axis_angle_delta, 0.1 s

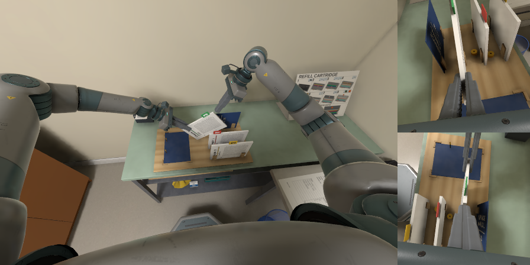R 603 -171 268, 6 39 -92, 100 -8 3, 0. L 619 -23 135, -4 -76 -65, -100 8 -3, 7. Base. Head -8 53. Camera 130 -11 737, 59 -8 -80, -14 -99 0

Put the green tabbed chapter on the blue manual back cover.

right position: -0.1 0.1 0.0; gripper: 2.6
left position: 0.0 0.0 0.0; rotation: -0.04 -0.89 0.46 0.1; gripper: 0.0
base: 0.0 0.0 0.0
